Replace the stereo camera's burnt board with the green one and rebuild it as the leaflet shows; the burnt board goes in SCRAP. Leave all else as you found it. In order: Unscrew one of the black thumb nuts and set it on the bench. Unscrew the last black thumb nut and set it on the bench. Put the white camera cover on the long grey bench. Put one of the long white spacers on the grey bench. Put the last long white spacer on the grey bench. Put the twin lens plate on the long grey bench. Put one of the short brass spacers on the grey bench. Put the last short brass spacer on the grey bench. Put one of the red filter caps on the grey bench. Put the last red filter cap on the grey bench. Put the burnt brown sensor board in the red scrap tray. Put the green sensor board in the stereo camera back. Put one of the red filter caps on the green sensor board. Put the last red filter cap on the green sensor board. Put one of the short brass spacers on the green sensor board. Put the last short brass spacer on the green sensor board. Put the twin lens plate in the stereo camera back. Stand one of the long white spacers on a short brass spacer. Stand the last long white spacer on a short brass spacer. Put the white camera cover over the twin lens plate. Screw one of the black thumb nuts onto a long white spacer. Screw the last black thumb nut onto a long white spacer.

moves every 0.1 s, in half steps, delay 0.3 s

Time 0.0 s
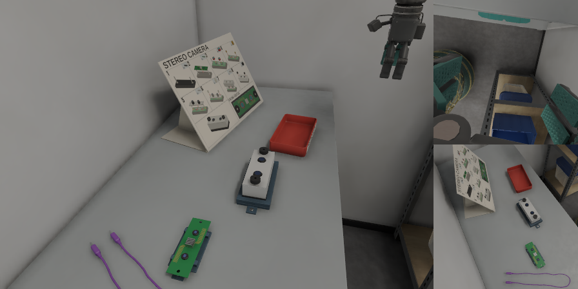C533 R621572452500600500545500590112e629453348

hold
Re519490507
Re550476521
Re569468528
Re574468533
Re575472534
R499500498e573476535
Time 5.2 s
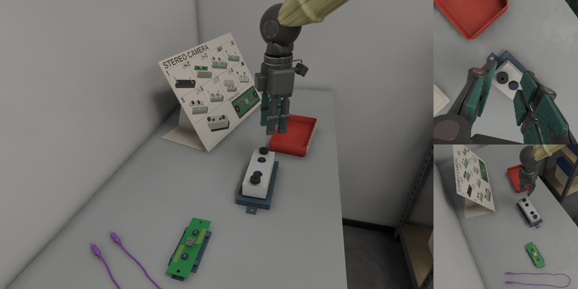C533 R532588411500600500517500401036e613465349

R484520496500560500500e480518498
R482520497500566500500e483516506
R482522497500562500500e484514508
R487530498500546500500e480518502
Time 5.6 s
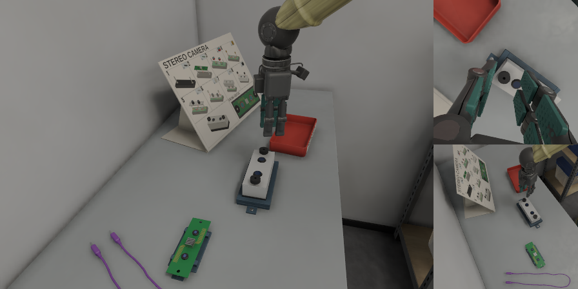C533 R530590410500600500492500400036e609468347

R492538498500530500500e477520497
R496542498500514500500
R499540498
R500528500
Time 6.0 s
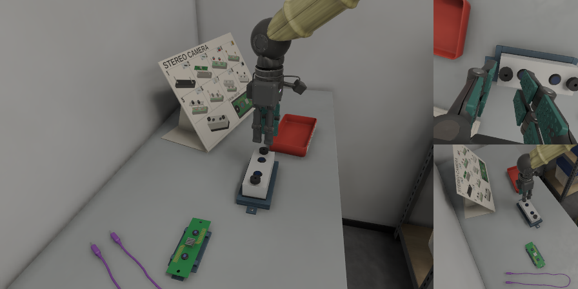C533 R527596410500600500453500412036e605472348

R500518500501500502479
hold
R502500499500500500500
hold
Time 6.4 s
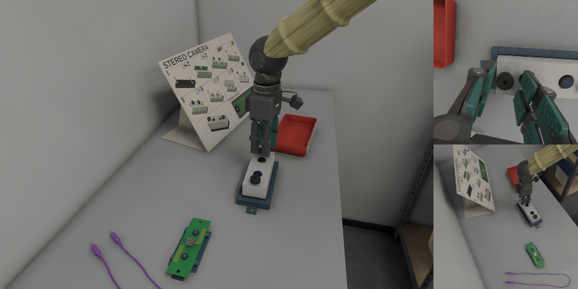C533 R526604410500600500450500414036e602475349

R500498500
hold
R500498500500500500490
hold
hold
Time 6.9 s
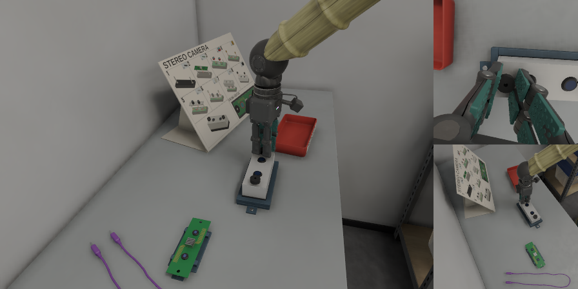C533 R527605410500600500450500414020e602475349

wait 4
R500496500
hold
hold
hold
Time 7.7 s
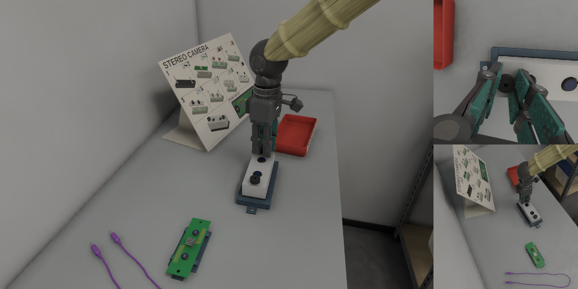C533 R527605410500600500450500414020e602475349

R501498497500456500500
R501498497500410500500
R502498499498394501500e537480580
R500500500498392501500
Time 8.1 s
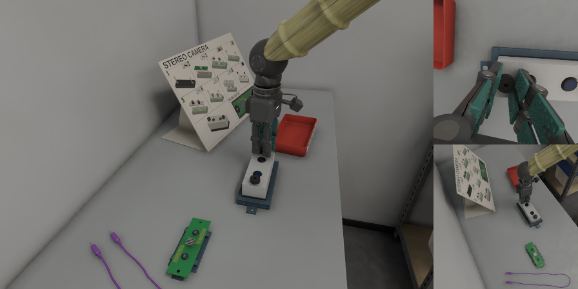C533 R526605410500600501462500408020e603474351

R500498500498392501500e539490584
R499498498500394500500
R499498498500394500500e535500581
R499498498500394500500
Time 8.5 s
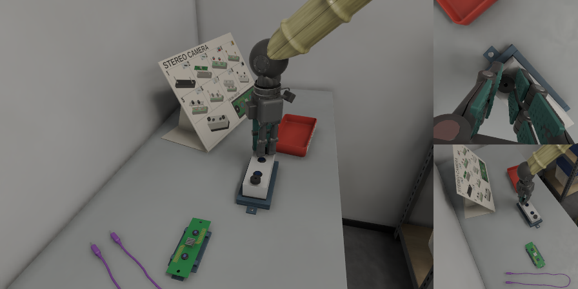C533 R527605410500600500541500409020e610471367

R502500499498394501500
R502500499498394501500
R499500498498392501500e534518583
R499500498500392500500
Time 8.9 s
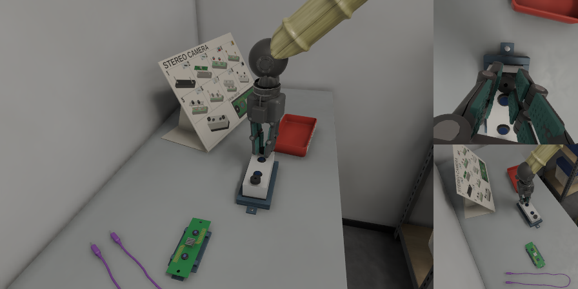C533 R527604410500600501595500467020e618471384

R499498498500394500500e532528579
R499498498500394500500
R499500498498394501500
R499500498498394501500
